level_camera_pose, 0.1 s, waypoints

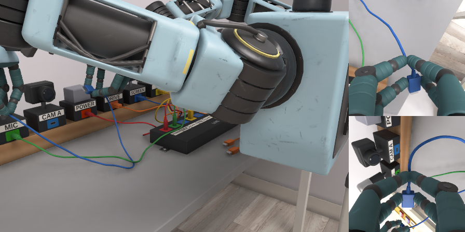R -189 190 781, -71 70 6, 63 67 -40, 0, tips 19 -1 130, 19 8 131, -19 16 131, -19 -13 130. L -332 188 596, 0 99 -11, -24 -11 -96, 0, tips 19 6 130, 19 -7 129, -19 -4 128, -19 27 134. Base. Camera 369, 0 32 95, 100 0 0
R453548445429570506563567460000t500500500i500500500m500500500r500500500 L417547399500599489476489404000t500500500i500500500m500500500r500500500 B500500500

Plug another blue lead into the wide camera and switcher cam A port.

Rt500531475i500455457m500453462r500545462 Lt500495498i500507497m500515492r500485496 B495501485
